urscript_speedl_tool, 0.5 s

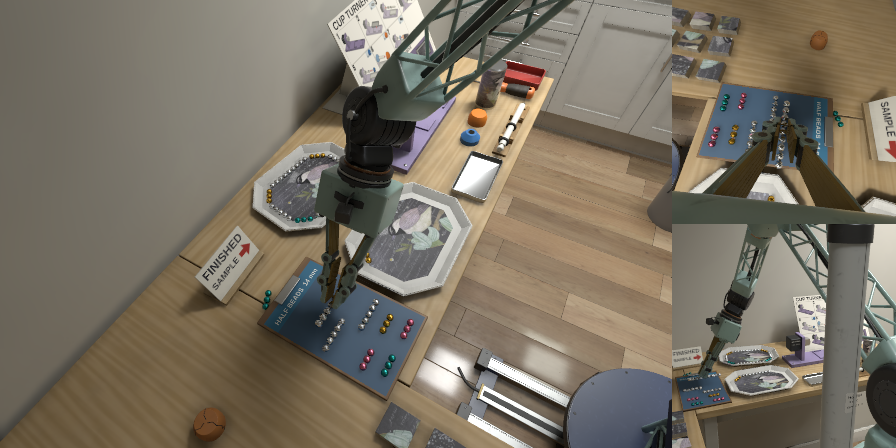R -44 687 355, -25 88 -41, -86 -1 51, 13. Camera 756, -5 80 60, 100 6 0

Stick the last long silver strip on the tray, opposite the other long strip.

speedl(in_tool([-0.147, -0.106, -0.109, 0.00, 0.00, 0.00]), a=5)
rq_move(245)
